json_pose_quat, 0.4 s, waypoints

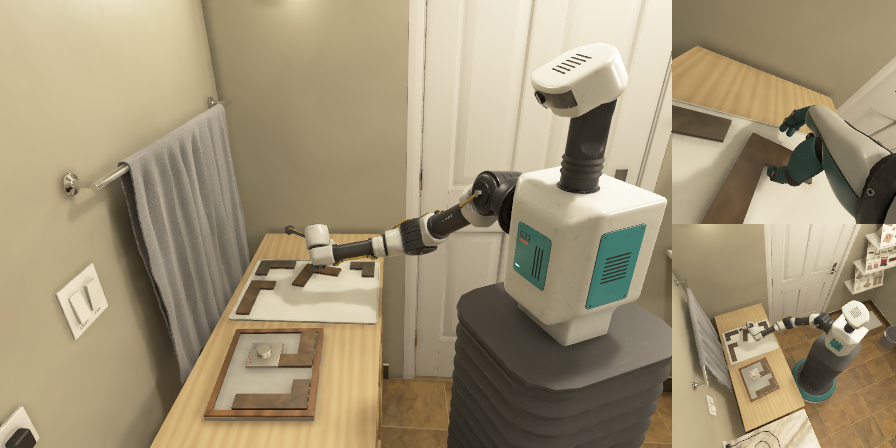R 308 -741 44, 12 -23 -96, -62 -78 11, 58, tips 15 10 124, 23 83 125, 6 83 125, -10 40 66, -22 39 59. Base. Camera 608 564 861, -25 -86 -45, -95 30 -6
{"arm": {"position": [0.308, -0.741, 0.044], "rotation": [0.092, 0.938, -0.320, 0.096], "gripper": 0.058, "thumb": [0.015, 0.010, 0.124], "index": [0.023, 0.083, 0.125], "middle": [0.006, 0.083, 0.125], "ring": [-0.010, 0.040, 0.066], "little": [-0.022, 0.039, 0.059]}, "base": [0.000, 0.000, 0.000]}

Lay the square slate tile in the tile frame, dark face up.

{"arm": {"position": [0.311, -0.740, 0.029], "rotation": [-0.001, 0.947, -0.321, -0.001], "middle": [0.006, 0.084, 0.125], "little": [-0.021, 0.039, 0.058]}}
